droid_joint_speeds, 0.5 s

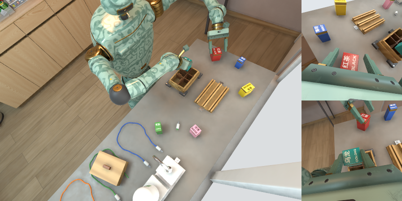R joints 115 20 -101 110 -91 39 -14, 452 109 122, -1 72 -69, 100 0 -1, 52. L joints 110 81 -103 114 -89 44 -32, 549 307 84, 50 -52 -70, -72 -70 0, 76. Torso joints 195. Base. Camera 792 -409 870, -40 23 -89, 74 65 -17

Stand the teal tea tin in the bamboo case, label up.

[-0.14, -0.02, -0.11, -0.03, -0.16, -0.13, 0.06, 0.60, -0.07, -0.01, -0.02, 0.00, -0.04, -0.11, 0.05, 0.31, 0.000, 0.000, 0.000, 0.000]
